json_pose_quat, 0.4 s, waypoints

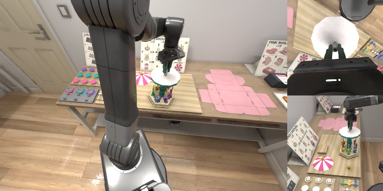R 339 -355 279, 0 0 -100, -8 100 0, 17. Camera -98 -31 685, 59 -24 -77, -38 -92 0
{"arm": {"position": [0.339, -0.355, 0.279], "rotation": [0.000, 0.040, -0.999, -0.001], "gripper": 0.017}}

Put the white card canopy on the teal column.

{"arm": {"position": [0.339, -0.355, 0.272], "rotation": [0.000, 0.039, -0.999, -0.001], "gripper": 0.013}}
